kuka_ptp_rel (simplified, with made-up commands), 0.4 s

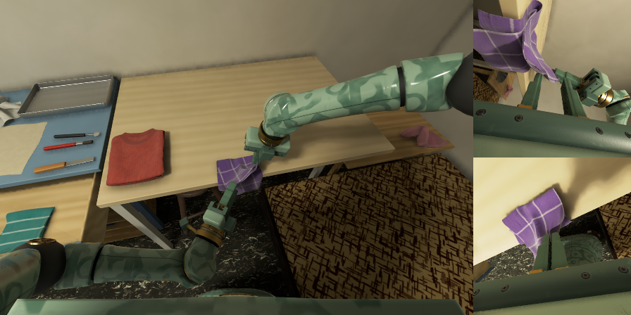R joints 100 20 -122 93 103 -55 -88, 492 -61 868, 11 19 -98, -7 -98 -19, 2. L joints 34 27 -97 101 -51 -78 44, 403 11 846, 92 -40 0, 2 3 100, 31. Torso joints 340. Base. Head 0 54. Camera 138 0 1367, 59 0 -81, 0 -100 0

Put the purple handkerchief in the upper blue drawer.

R: PTP_REL {A1 6.50, A2 -0.58, A3 -0.59, A4 5.30, A5 -6.47, A6 -1.55, A7 9.12}
R: GRIP(0.0)
L: PTP_REL {A1 -0.88, A2 1.36, A3 3.11, A4 3.10, A5 -0.31, A6 0.80, A7 7.41}
